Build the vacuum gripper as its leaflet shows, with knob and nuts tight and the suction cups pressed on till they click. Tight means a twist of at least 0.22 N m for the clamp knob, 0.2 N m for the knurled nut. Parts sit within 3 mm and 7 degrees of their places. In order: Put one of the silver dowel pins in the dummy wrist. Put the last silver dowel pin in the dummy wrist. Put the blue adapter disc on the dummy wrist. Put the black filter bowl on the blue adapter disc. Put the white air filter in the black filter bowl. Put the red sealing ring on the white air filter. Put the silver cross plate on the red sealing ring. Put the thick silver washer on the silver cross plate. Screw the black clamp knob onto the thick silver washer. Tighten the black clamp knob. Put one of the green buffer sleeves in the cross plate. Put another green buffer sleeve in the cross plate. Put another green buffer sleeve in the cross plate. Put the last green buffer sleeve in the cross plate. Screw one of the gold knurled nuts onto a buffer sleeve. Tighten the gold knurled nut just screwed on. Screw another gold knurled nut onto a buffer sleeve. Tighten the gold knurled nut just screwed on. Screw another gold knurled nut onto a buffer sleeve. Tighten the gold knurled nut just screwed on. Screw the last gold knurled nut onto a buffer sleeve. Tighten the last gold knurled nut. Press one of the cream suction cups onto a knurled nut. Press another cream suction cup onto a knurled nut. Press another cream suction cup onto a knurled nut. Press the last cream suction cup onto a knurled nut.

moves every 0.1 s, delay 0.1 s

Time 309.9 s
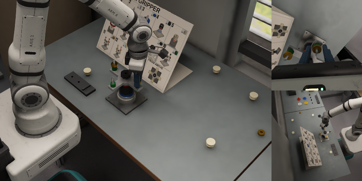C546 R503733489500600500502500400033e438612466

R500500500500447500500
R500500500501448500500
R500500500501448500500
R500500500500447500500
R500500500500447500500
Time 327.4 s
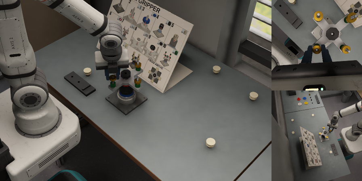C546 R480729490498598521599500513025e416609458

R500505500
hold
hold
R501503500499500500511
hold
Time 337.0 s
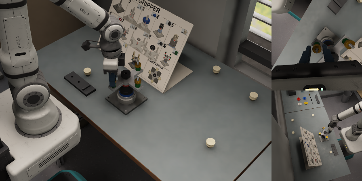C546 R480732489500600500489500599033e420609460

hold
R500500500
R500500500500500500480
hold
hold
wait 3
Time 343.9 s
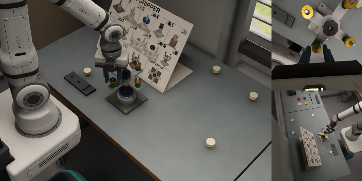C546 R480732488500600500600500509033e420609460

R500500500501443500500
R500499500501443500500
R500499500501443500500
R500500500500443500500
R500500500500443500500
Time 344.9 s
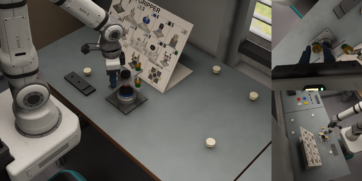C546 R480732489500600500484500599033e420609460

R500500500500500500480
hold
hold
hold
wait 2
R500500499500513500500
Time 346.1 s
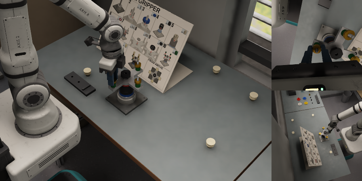C546 R480732489500600500544500590024e420609460

R500500499499557500500
R500500499499557500500
R500500499499557500500
R500500499499557500500
R500500499499557500500
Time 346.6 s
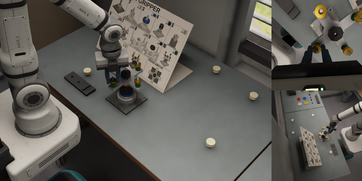C546 R480733489500600500600500499024e420609460

R500500499499557500500
R500500499499557500500
R500500499499557500500
R500500499499557500500
R500500499500558500500
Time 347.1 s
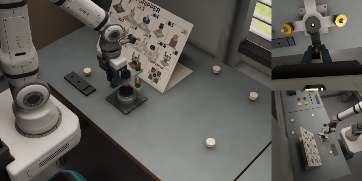C546 R480733489500600500551500414024e420609460

R500500499500558500500
R500500499499557500500
R500500499499557500500
R500500499499557500500
R500500499499557500500
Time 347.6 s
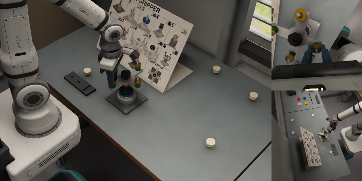C546 R480733489500600500461500408024e420609460

R500500499499557500500
R500500499499557500500
R500500499499557500500
R500500499499557500500
R500500499499557500500
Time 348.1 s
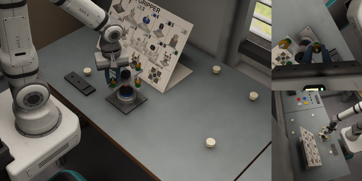C546 R480733489500600500400501496024e420609460

R500500499499557501500
R500500499499557501500
R500500499499545500500
R500500499500523500500
hold
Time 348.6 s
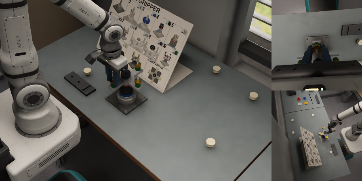C546 R480733489500600500432500574024e420609460

hold
R500500499499500500510
R500500499499500500509
hold
R500500500500499500500
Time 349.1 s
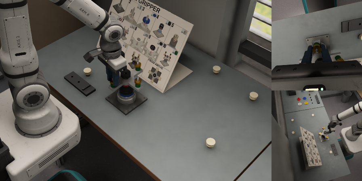C546 R480733488500600500437500578030e420609460

R500499500500496500500
R500499500500477500500
R500500500501456500500
R500500500501445500500
R500500500501443500500
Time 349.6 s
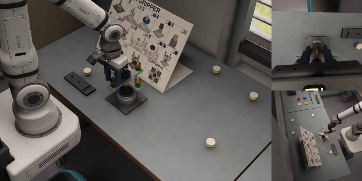C546 R480733488500600500411500545033e420609460

R500500500500443500500
R500500500500443500500
R500500500500443501500
R500500500501443501500
R500500500501443500500
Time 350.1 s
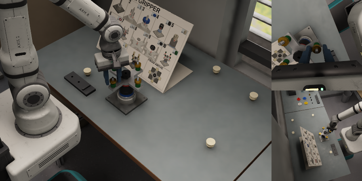C546 R480733488500600500410500456033e420609460

R500500500501443500500
R500499500500443500500
R500500500500443500500
R500500500500443500500
R500500500501443500500
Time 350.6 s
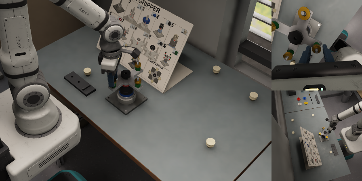C546 R480733488500600500501500400033e420609460

R500500500501443501500
R500500500500443500500
R500500500500443500500
R500499500500443500500
R500499500501443500500
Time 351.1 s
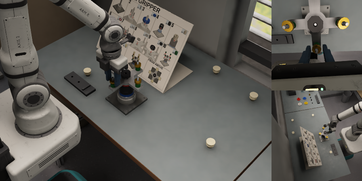C546 R480733488500600500586500450033e420609460

R500500500501442500500
R500500500500443500500
R500500500500443500500
R500500500500443500500
R500500500501443500500
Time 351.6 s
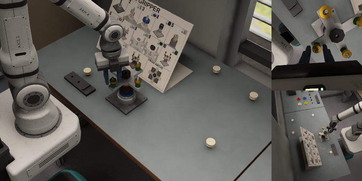C546 R480733489500600500588500548033e420609460

R500500500501443500500
R500500500500443500500
R500500500500443500500
R500500500501447501500
R500500500501466500500
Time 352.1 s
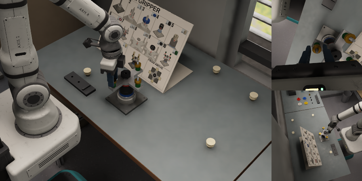C546 R480733489500600500514500599033e420609460

R500499500500486500500
hold
R500500500500500500480
hold
hold
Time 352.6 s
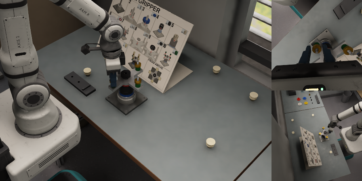C546 R480733489500600500483500599033e420609460

hold
hold
hold
R500500500500504500500
R500500500500523500500
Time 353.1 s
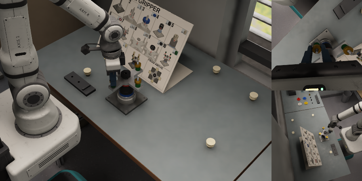C546 R480733489500600500485500599024e420609460

R500500500500544500500
R500500500499555500500
R500500500499557500500
R500500500499557500500
R500500499499557500500
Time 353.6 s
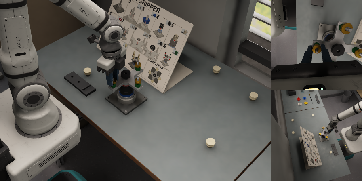C546 R480733489500600501569500572024e420609460

R500500499499557500500
R500500499499557500500
R500500499499557500500
R500500499499557501500
R500500499499557501500
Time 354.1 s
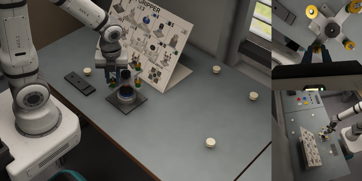C546 R480733489501600500599499488024e420609460

R500500499499557501500
R500500499499557500500
R500500499499557500500
R500500500499557500500
R500500500499557500500
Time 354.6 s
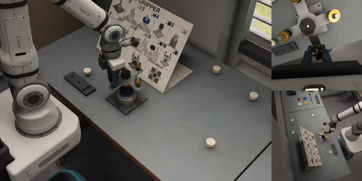C546 R480733489500600500532500405024e421609460

R500500500499557500500
R499500500499557500500
R499500500499557500500
R500500500499557500500
R500500500499557500500
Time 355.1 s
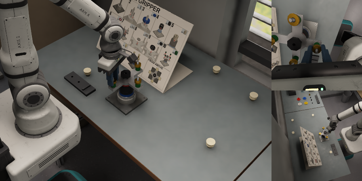C546 R480733489500600500435500424024e421609460

R500500500499557500500
R500500500499558500500
R500500500499558500500
R500500500499557500500
R500500500499557500500
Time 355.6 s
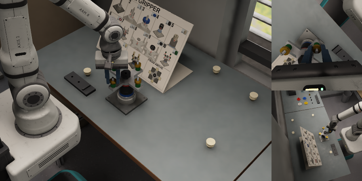C546 R480733489500600500401500517024e421609460

R500500500499557500500
R500500500499553500500
R500500500500534500500
R500500500500514500500
hold
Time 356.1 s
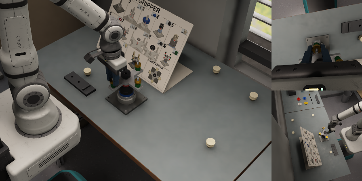C546 R480733489500600500437500577024e421609460

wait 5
R499499500
hold
hold
R499499500500500500510
R499499500500500500509
hold
hold
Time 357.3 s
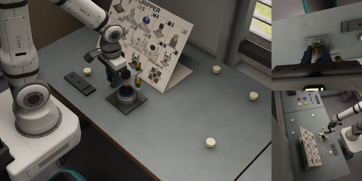C546 R480733489500600500437500577033e420609460

hold
hold
R500500500500488500500
R500500500500466500500
R501500500500450500500
R500500500501444500500
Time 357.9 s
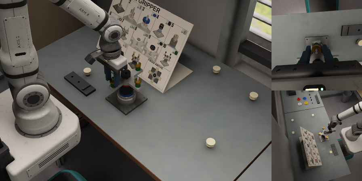C546 R480733489500600500422500562033e420609460

R500500500501443500500
R500500499501443500500
R500500500500444500500
R500500500500444501500
R500500500500444501500
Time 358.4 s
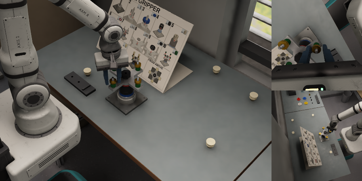C546 R480733489500600500410500457033e420609460

R500500500501443500500
R500500500501443500500
R500499500500444500500
R500500500500444500500
R500500500501443500500
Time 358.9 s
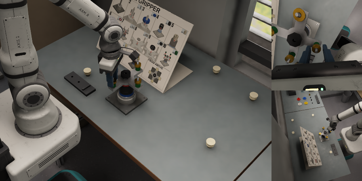C546 R480733488500600500479500402033e420609460

R500500500501443501500
R500500500500444500500
R500500500500444500500
R499499500500443500500
R500499500500455500500
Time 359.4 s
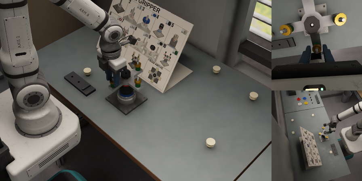C546 R480733489500600500579500438033e420609460

R500500500500477500500
hold
hold
R500500500500501500480
hold
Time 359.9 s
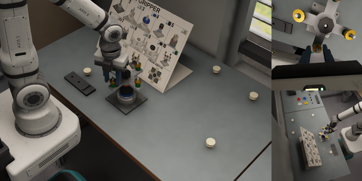C546 R480733489500600500594500465033e420609460

hold
hold
R499500500500511500500
R499500500500531500500
R499500500500546500500
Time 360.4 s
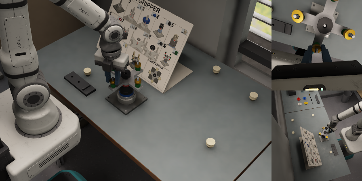C546 R480733488500600500592500460024e420609460

R499500500500551500500
R499500500499552500500
R499500500499552500500
R499500500499551500500
R499500500499551500500
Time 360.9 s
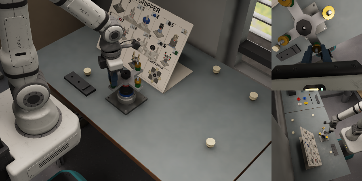C546 R480733489500600500519500402024e420609460

R499500500499552500500
R499500500499552500500
R499500499499551500500
R499500499499551500500
R499500499499552500500
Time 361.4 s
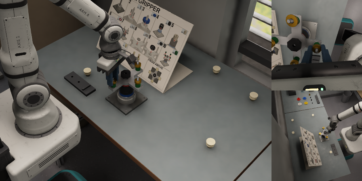C546 R480733489500600500440501420024e420609460

R499500499499552500500
R499500499499552501500
R499500499499552501500
R499500499499541500500
R499500500500522500500
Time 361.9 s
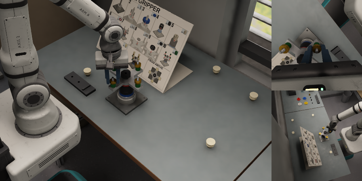C546 R480733489500600500400500507025e421609460

R499500500
hold
hold
R499500500500511500500
R499500500499520500500
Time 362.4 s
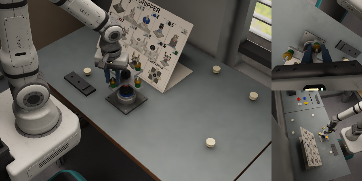C546 R480733489500600500402500519025e420609460

R499500500499516501500
hold
hold
R499500500500511500500
R499500500500520500500
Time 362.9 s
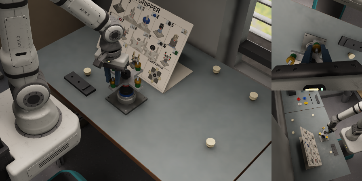C546 R480733489500600500407500536024e421609460

R499500500500517500500
hold
hold
hold
R499500500500501500510
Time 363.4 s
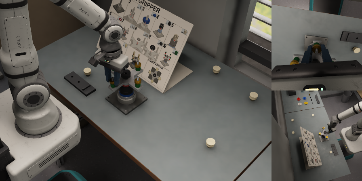C546 R480733489500600500415500553025e421609460

R499500500500501500508
hold
hold
hold
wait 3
R500486500
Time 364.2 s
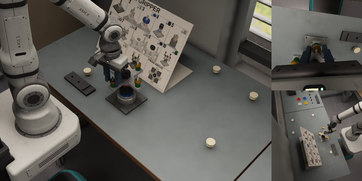C546 R480733489500600500416500554033e420609460

R500471501500500500517
R497460505500499500500
R492461512500497500500
R485480524500494500500
R478502534500491501500
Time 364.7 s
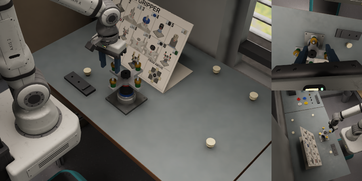C546 R478718492501600500414501552050e410609455

R476520537500490501500
R478529536500491500500
R477533534501491500500
R478534534501491501500
R478534534501491501500
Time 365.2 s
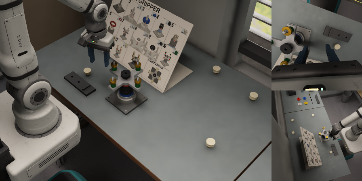C546 R465731512500600500406501535050e419609462

R478534534500492500500
R477534534500492500500
R478534533501491500500
R480533531501492501500
R483531526501493501500
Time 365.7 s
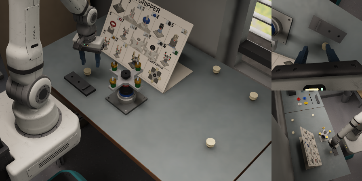C546 R454746528501600499402501522050e427612478

R488527518501495500500
R493522510
R497513504
hold
hold
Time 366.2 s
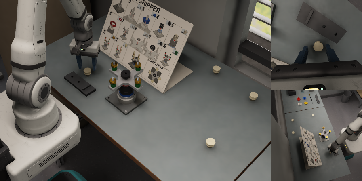C546 R450757535500600500401500517050e431617494

hold
R498508503
R497517505
R498521504
R499518501
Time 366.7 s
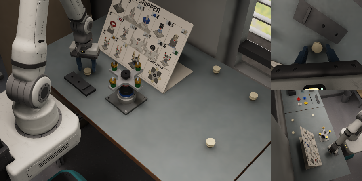C546 R449762536500600500401500517050e432619497

R500511500
hold
R500500500
R500499499500500500474
hold
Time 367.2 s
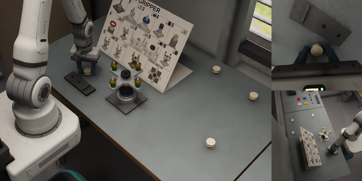C546 R449765536500600500401500517050e434622502

R500500500
hold
hold
hold
hold
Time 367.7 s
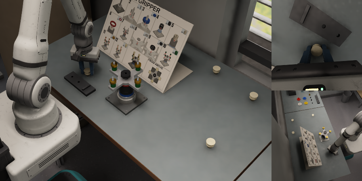C546 R449765536500600500401500517028e434622502

hold
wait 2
R500495500
R501489499
R505479496
R510471492
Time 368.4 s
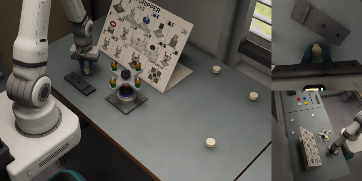C546 R449762536500600500401500517025e433619498

R517463487500499500500
R522460482
R525459480
R526459479500499500500
R526459479
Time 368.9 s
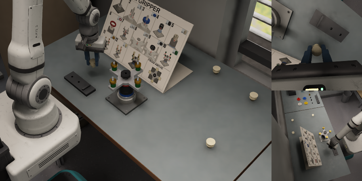C546 R460743528500600500401500516025e427612476

R526459479
R527460479499499500500
R528462479
R528470478
R527481478
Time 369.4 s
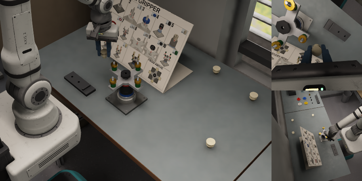C546 R473722516500600501401500514025e420609463

R519498485499499500500
R510512493
R503512499
R501505500
hold
